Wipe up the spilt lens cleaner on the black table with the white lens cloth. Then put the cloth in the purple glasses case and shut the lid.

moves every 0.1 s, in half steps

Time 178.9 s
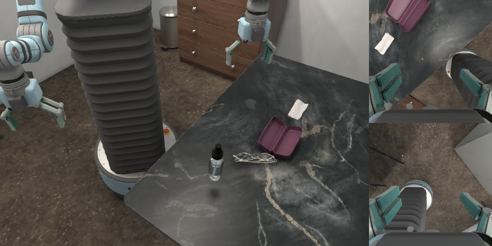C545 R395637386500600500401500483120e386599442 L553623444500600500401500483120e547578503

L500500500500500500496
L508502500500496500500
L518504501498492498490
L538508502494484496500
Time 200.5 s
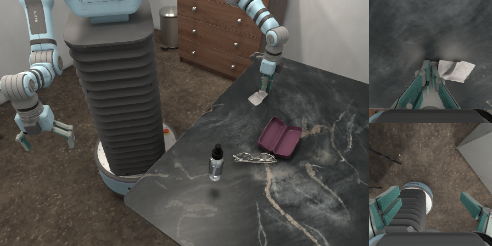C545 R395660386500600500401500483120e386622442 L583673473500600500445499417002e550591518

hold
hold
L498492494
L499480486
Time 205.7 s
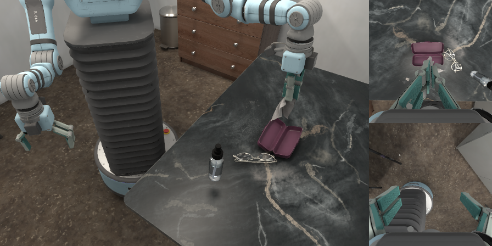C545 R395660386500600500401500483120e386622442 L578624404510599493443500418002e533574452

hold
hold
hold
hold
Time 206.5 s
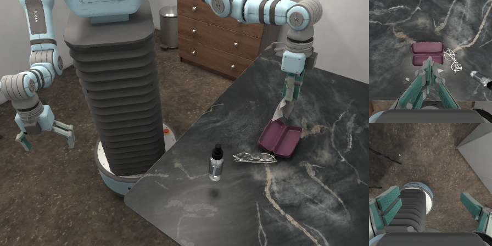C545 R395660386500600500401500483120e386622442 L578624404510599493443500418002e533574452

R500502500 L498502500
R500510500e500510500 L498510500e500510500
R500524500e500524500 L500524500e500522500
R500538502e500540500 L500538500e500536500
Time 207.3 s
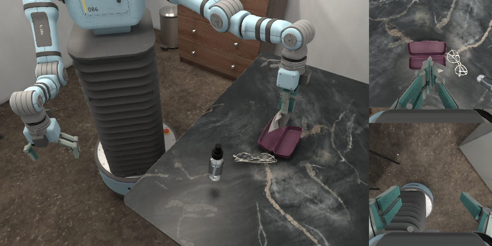C545 R395674386500600500401500483120e386633443 L578638403510599493443500418002e532586452

R500540500e500542500 L500540500e500542500
R500542500e500542500 L500542500e500542500
R500542500e500542500 L500542500e500542500
R500540500e500542500 L500540500e500542500
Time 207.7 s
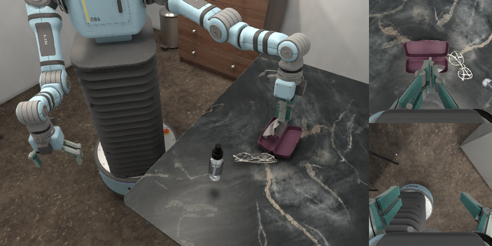C545 R395683386500600500401500483120e386642443 L578647403510599493443500418002e532594452

R498540500e500544500 L500540500e500544500
R498542500e500546500 L500542500e500544500
R500546500e500546500 L500544500e500546500
R500546500e500546500 L500546500e500546500
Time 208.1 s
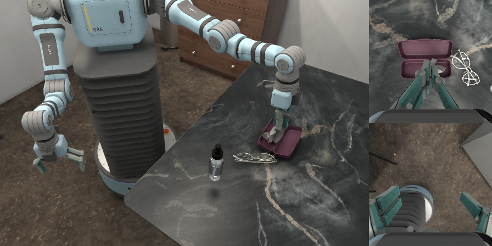C545 R395692386500600500401500483120e386651443 L578656403510599493443500418002e532604452

R500538500e500544500 L500540500e500544500
R500528500e500540496 L500530500e500538500
R500518500e500526498 L500516502e500524500
hold
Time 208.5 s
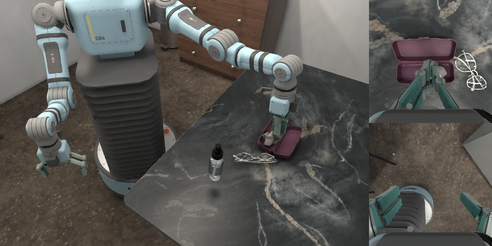C545 R395697386500600500401500483120e386659442 L578661403510599493443500418002e533611452

hold
R500500502
L498502500
hold
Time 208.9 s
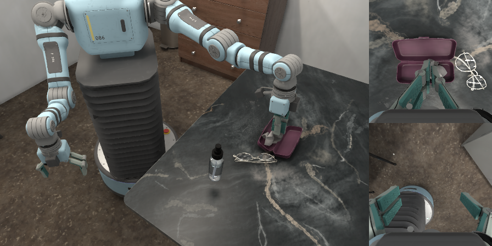C545 R395697386500600500401500483120e386659442 L578661403510599493443500418002e533611452

L502502504
L506506510502500504500
L507510518506500506500
Re500500500 L505510520506500506500e506450500
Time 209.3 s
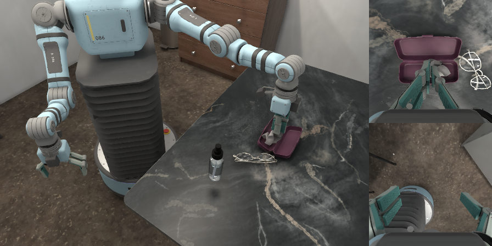C545 R395697386500600500401500483120e386659442 L579663406507600496443500418002e533608453

L501504512502500504500
hold
hold
hold
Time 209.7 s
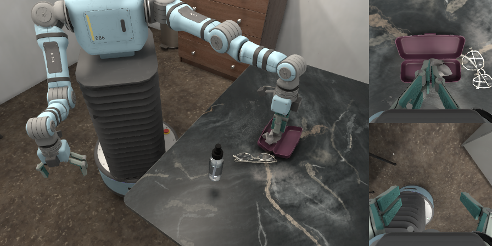C545 R395697386500600500401500483120e386659442 L579663407506600496443500418002e534604453

L508504504498498496500e506554510
L507508512496500494500
L503514520496502494500
L501520524496502496500
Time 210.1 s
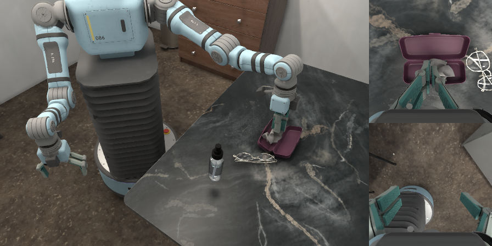C545 R395697386500600500401500483120e386659442 L580665410510599494443501418002e535618457

L501518518498500498500
L501514512
L502508506
hold
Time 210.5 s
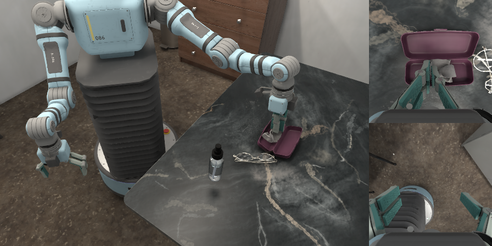C545 R395697386500600500401500483120e386659442 L580668412510599493443500418002e536624460

hold
hold
L498496500500500500518
L498494500500500500538
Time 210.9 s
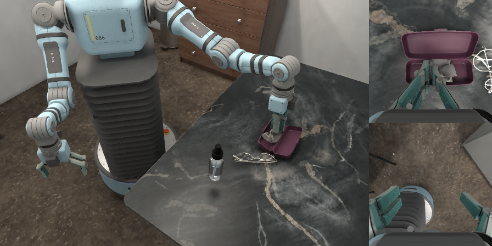C545 R395697386500600500401500483120e386659442 L580667412510599493443500418010e536624460

L500492502
L500490502500500500531
L502484502
L504478502500502500515
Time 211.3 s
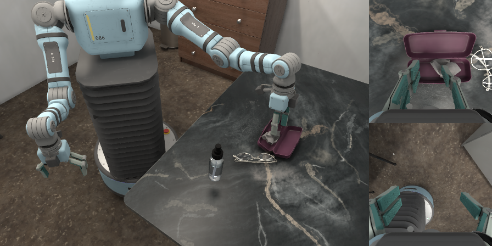C545 R395697386500600500401500483120e386659442 L580664412510599493443500418051e537623460

L506472504502512500500
L508472504502526498518
L510482502504546494500
L510496500506564492514
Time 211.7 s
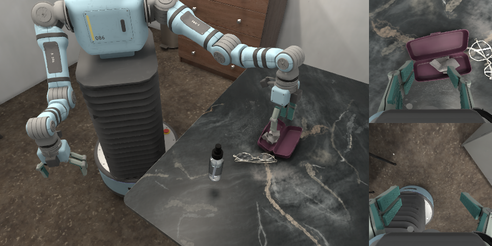C545 R395697386500600500401500483120e386659442 L582660413511599493425504434076e538620460

L510506500508572490500
L510508500508574490514
L510508500508574490500
L510506500508574490513
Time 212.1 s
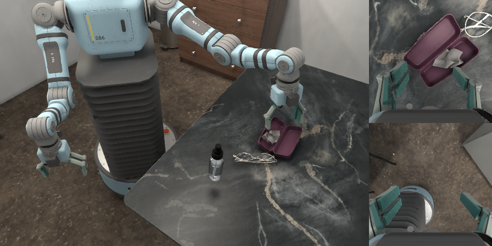C545 R395697386500600500401500483120e386659442 L584662413513599492403512481098e538620460

L510506500508574490500
L510508500508576490513
L508508500508572490500
L508506500506570490508
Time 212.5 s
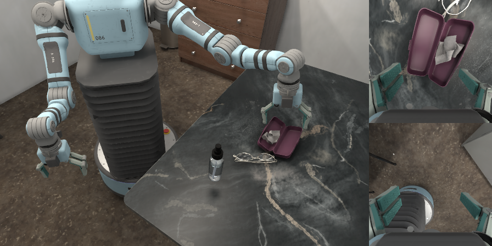C545 R395697386500600500401500483120e386659442 L586663413515598491408518534117e538621461

L508506500506556492500
L506504500504538496500
L502502500502518498500
hold
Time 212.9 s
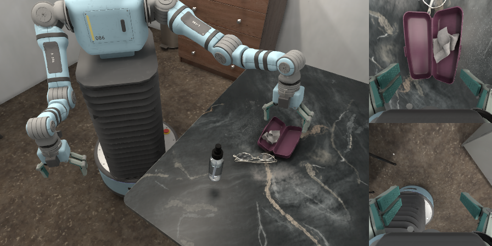C545 R395697386500600500401500483120e386659442 L587664413516598489419519555120e539621462

L500498500
L500498500500500500500
hold
L500500500
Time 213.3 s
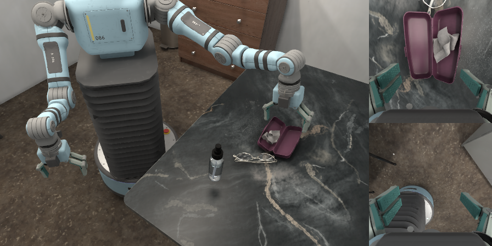C545 R395697386500600500401500483120e386659442 L587664413516598489419519555120e539621462

L500502500
L500508500502500502500
L500518500502500504500
L500526500502500504500
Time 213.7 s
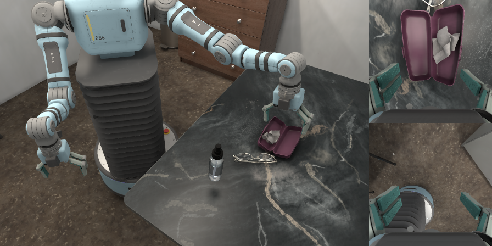C545 R395697386500600500401500483120e386659442 L587667413514599490419517556120e538620461

L500530500502500502500
L502530498
L502528496
L502522496
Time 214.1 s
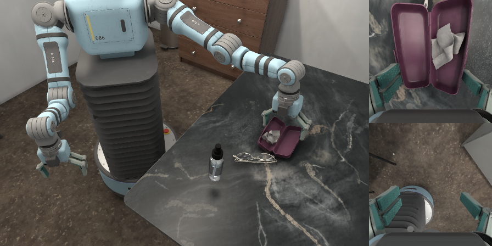C545 R395697386500600500401500483120e386659442 L587673412513599491418515556120e537619460

L502514498
L502506500
hold
hold
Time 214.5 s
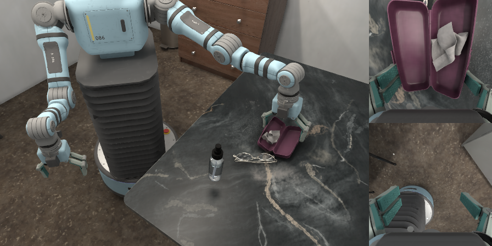C545 R395697386500600500401500483120e386659442 L588674412513599491418516556120e537619459

L500500500
hold
hold
L500496500500500500495
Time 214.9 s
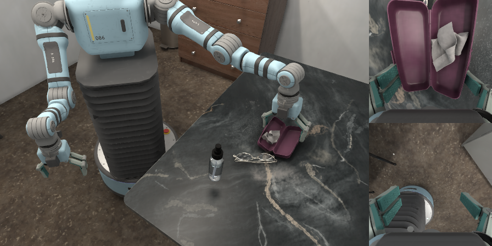C545 R395697386500600500401500483120e386659442 L588674412513599491418516556120e537619459

L500494500500498500493
L500492502
L498490502500500500494
L498488502
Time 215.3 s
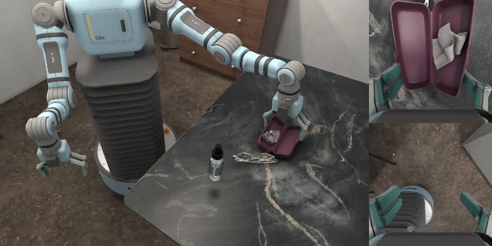C545 R395697386500600500401500483120e386659442 L588672412513599491418516555110e537619460

L498488502500500500490
L498488502500500500490
L498490502502500500490
L498490502502500502490
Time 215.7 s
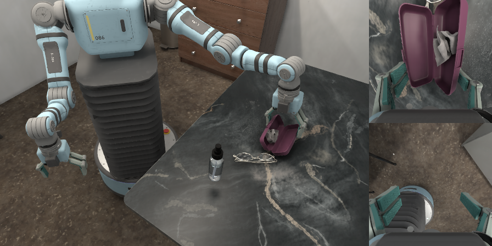C545 R395697386500600500401500483120e386659442 L587669413513599491418516555096e538620461

L496486502502500502469
L496482502
L496484502500500500462
L496490502
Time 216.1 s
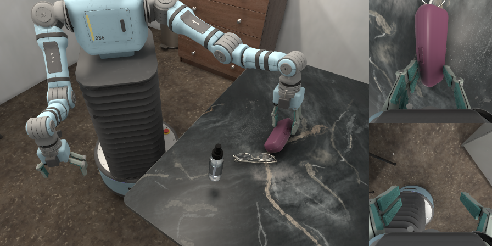C545 R395697386500600500401500483120e386659442 L587664413513599491418516555053e538619461

L496500502502500502490
L500502502502500502490
L500506500502500500490
L500506500502500500490
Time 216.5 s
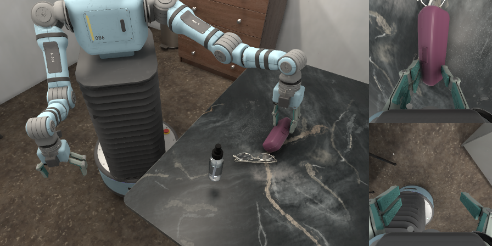C545 R395697386500600500401500483120e386659442 L586664413513599491418516555047e538619461

L500508500500502500490
L502510500500502500490
L502510500502500500490
L502510500502500500500
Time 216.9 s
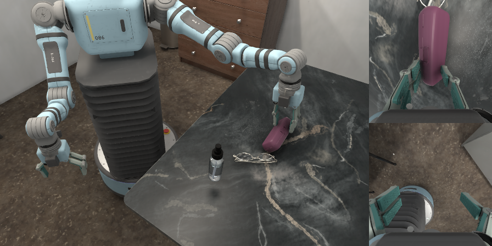C545 R395697386500600500401500483120e386659442 L586663413513599491418516555045e538619461

hold
hold
L498510502502500500510
L496510504502500500513
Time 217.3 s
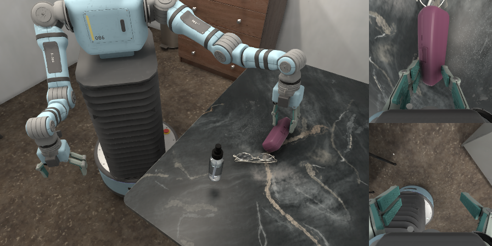C545 R395697386500600500401500483120e386659442 L586664413513599491418516555053e538620461

L492510506
L490504510
L488500509
L488500509
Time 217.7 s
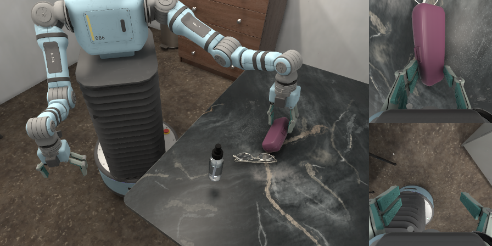C545 R395697386500600500401500483120e386659442 L584665415513599491418516555058e539624464

L488500507
L488502509500500500497
L488502509
L490500508
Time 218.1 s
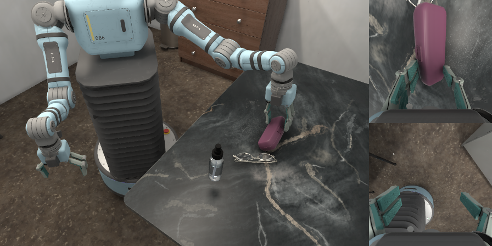C545 R395697386500600500401500483120e386659442 L581665416514599491418517555055e539628467

L494502506
hold
hold
hold
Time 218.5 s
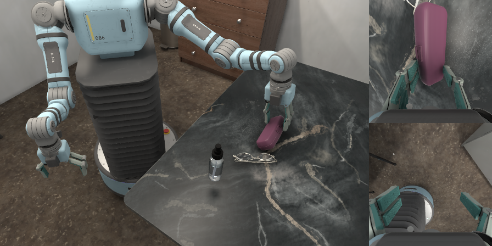C545 R395697386500600500401500483120e386659442 L581665417514599491418516555055e539629467

hold
hold
L496502502502502502510
L492502506502502502521
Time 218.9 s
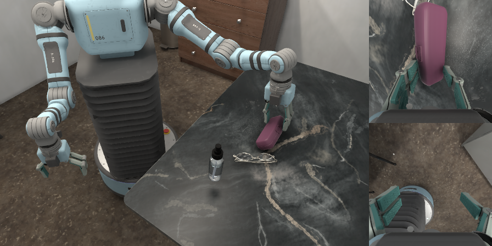C545 R395697386500600500401500483120e386659442 L580665417513599492418515556060e539629467

L490504508
L490504510500500502520
L488504507
L488506507
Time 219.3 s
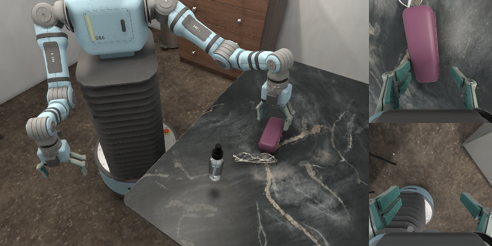C545 R395697386500600500401500483120e386659442 L578666419512599492418515556086e540631470

L494504504500500500500
hold
hold
L506492502492498506503
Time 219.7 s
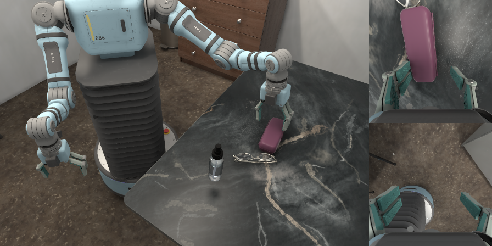C545 R395697386500600500401500483120e386659442 L578666419512599491418515556086e540632471

L514488503483498513508
L522486507471496525500
L524488509460494534500
L517496515452494538500
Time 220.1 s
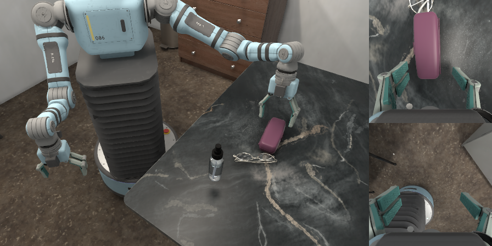C545 R395697386500600500401500483120e386659442 L582664420494595470414511550094e546628479

L509504518448492540500
L505508520448492542500
L507506518450492542500
L506510510461492532500
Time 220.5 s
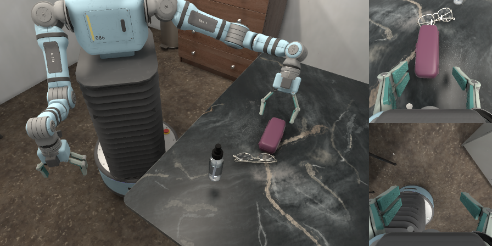C545 R395697386500600500401500483120e386659442 L583666424472574439410502543094e552626496

L502514500475494521497
L495520488488498509500
L489522479496500504497
L489518481
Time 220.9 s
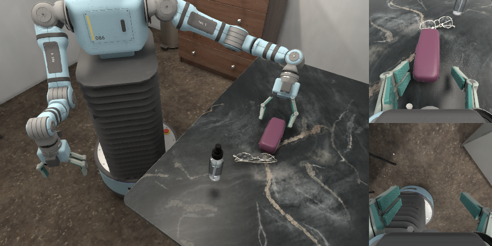C545 R395697386500600500401500483120e386659442 L581670421468566432409499542090e551628495

L493512488
L498506494
hold
hold
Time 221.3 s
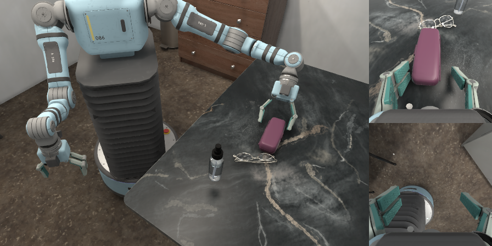C545 R395697386500600500401500483120e386659442 L581671420469567432409500542090e550629494

hold
L506498500500498498489
L510496498500498498478
L510496498
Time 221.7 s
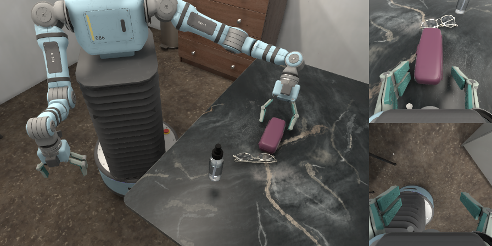C545 R395697386500600500401500483120e386659442 L582670420470567432409500541090e550629493

L508496498500500500469
L506498500
L502498502
hold
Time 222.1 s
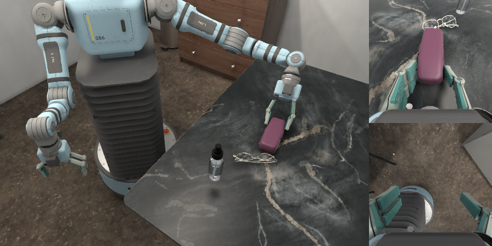C545 R395697386500600500401500483120e386659442 L583670420470567432409500541059e550628491

hold
hold
L500500500500500500495
hold
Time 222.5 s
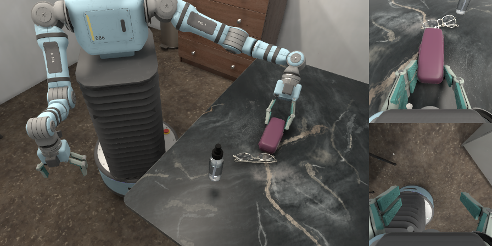C545 R395697386500600500401500483120e386659442 L583670420470567432409500541056e550628491

hold
hold
hold
hold
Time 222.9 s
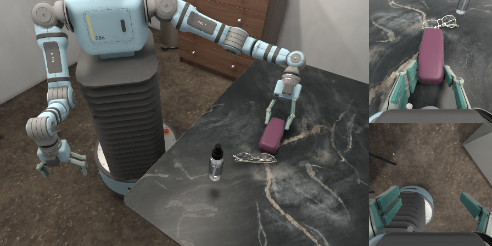C545 R395697386500600500401500483120e386659442 L583670420470567432409500541056e550628491

L500496500500502500493
L500492500
L500488500
L500482500500498502500
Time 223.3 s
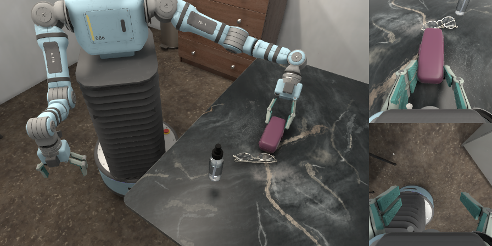C545 R395697386500600500401500483120e386659442 L583668420469567433409500542056e550627491

L500466500504492508500
L498450498507484518500
L496442496514468535500
L496440494520454553500
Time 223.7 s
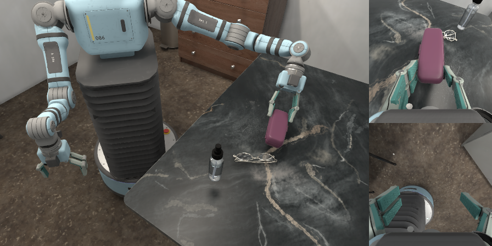C545 R395697386500600500401500483120e386659442 L583658419469567433405481524056e551624492

L494444492523442567500
L494448492525438575500
L494454492524436579500
L494458492524438581500
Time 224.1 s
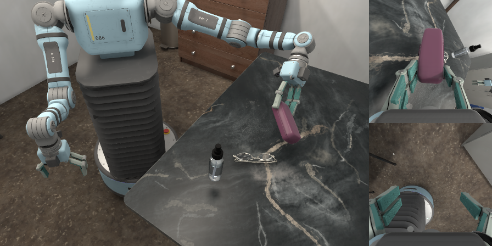C545 R395697386500600500401500483120e386659442 L582648418465562429428434478056e552621491

L494466492524440583500
L492472492526440587500
L492478492528442587500
L494484494528446587500
